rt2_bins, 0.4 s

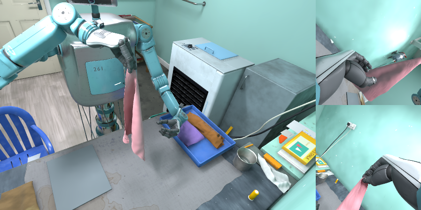R 498 -38 548, 39 42 -82, 80 29 53, 0, tips 15 41 125, 21 50 125, 4 45 124. L 500 109 217, -16 -89 42, -98 18 0, 29, tips 15 -25 124, 21 -69 126, 4 -68 125. Base. Camera 945 -253 814, -62 46 -64, 53 84 9

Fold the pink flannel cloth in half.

0 128 128 128 128 128 128 255 128 128 128 128 128 128 128 128 128 128 128 128 128 128 128 179 128 128 128 128 128 128 128 128 128 128 128 128
